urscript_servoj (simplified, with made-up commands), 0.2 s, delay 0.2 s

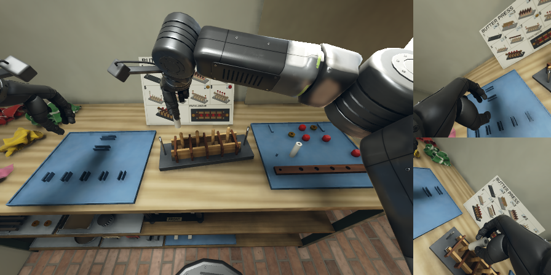R joints 115 2 -85 83 75 -77 57, 510 144 223, -1 -1 -100, 89 46 -1, 12, tips 15 32 125, 24 58 126, 6 61 126, -10 41 61, -22 40 55. L joints 92 87 -52 121 78 -92 45, 417 415 238, 0 0 -100, -97 -26 0, 26, tips 15 -26 124, 24 -67 126, 7 -68 125, -10 -40 66, -21 -39 60. Torso joints 191. Base. Head 6 37. Camera 155 12 495, 69 8 -72, 10 -100 -1
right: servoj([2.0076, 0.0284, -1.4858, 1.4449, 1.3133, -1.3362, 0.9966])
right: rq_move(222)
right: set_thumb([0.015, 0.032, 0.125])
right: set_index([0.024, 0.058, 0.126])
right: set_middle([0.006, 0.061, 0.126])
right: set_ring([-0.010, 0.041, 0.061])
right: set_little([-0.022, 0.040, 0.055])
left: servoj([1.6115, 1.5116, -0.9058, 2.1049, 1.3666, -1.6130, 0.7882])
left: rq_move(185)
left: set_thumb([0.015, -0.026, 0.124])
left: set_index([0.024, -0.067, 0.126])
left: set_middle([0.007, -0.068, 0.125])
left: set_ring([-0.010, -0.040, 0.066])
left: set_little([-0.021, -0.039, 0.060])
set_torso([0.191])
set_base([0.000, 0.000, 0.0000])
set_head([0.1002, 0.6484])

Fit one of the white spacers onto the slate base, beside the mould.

right: servoj([1.9708, -0.1635, -1.5328, 1.2716, 1.2769, -1.2675, 0.9986])
right: rq_move(255)
right: set_thumb([0.015, 0.038, 0.123])
right: set_index([0.023, 0.056, 0.125])
right: set_middle([0.006, 0.058, 0.125])
right: set_little([-0.021, 0.040, 0.055])
left: servoj([1.6105, 1.5078, -0.9071, 2.1067, 1.3639, -1.6148, 0.7921])
left: set_thumb([0.015, -0.025, 0.124])
left: set_index([0.024, -0.067, 0.125])
left: set_little([-0.021, -0.039, 0.059])
set_base([0.000, 0.000, 0.0001])
